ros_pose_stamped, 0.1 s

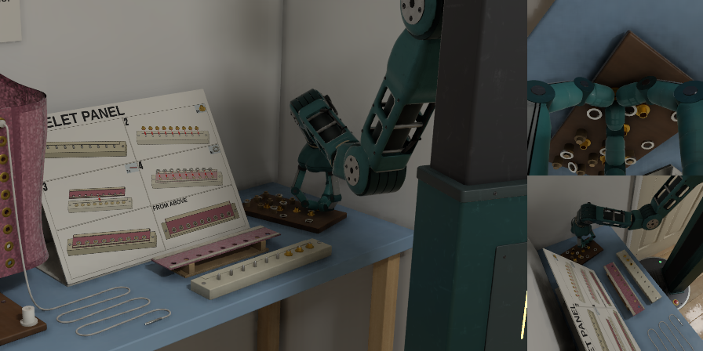R 549 -44 764, 0 0 -100, -64 77 0, 4, tips 0 -10 137, 9 5 138, -8 5 138. Base. Camera -1028 729 1391, 88 -36 -30, -37 -93 3
pose: {position: {x: 0.5489, y: -0.0436, z: 0.7644}, orientation: {x: 0.340, y: -0.940, z: 0.000, w: 0.000}}
gripper: {position: 0.0037}
thumb: {thumb_x: 0.0000, thumb_y: -0.0102, thumb_z: 0.1371}
index: {index_x: 0.0091, index_y: 0.0052, index_z: 0.1376}
middle: {middle_x: -0.0084, middle_y: 0.0049, middle_z: 0.1375}
base: {forward: 0.0000, left: 0.0000, turn_left: 0.000}

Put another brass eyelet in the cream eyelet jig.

pose: {position: {x: 0.5489, y: -0.0436, z: 0.7639}, orientation: {x: 0.340, y: -0.940, z: 0.000, w: 0.001}}
gripper: {position: 0.0000}
thumb: {thumb_x: 0.0000, thumb_y: -0.0082, thumb_z: 0.1341}
index: {index_x: 0.0041, index_y: 0.0022, index_z: 0.1336}
middle: {middle_x: -0.0044, middle_y: 0.0019, middle_z: 0.1335}
base: {forward: -0.0002, left: 0.0000, turn_left: 0.000}
